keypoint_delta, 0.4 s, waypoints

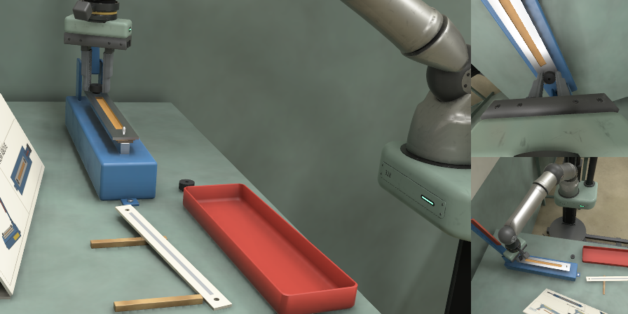R -224 317 1329, 0 100 1, -100 0 6, 24. Camera 422, 3 31 95, 100 -9 0

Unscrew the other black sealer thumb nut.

R500496500471500517529500483
